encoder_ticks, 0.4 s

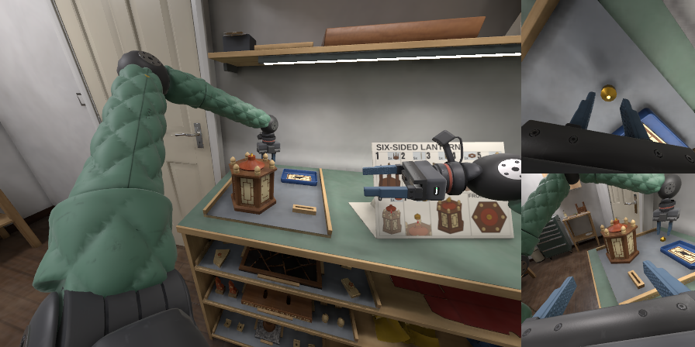R joints 85 35 -73 117 -45 39 -43, 582 148 217, -30 92 -26, 95 31 0, 110. L joints -30 129 9 91 125 -67 69, 750 637 63, 0 0 -100, 88 -47 0, 42. Torso joints 457. Base. Camera 126 68 419, 64 64 -43, 71 -71 0
3019,2441,1215,3380,1539,2489,1563,110,1707,3512,2154,3081,3473,1290,2833,42,457,0,0,2048

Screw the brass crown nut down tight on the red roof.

3019,2440,1215,3380,1539,2489,1563,110,1695,3508,2156,3083,3470,1300,2832,42,457,0,0,2048
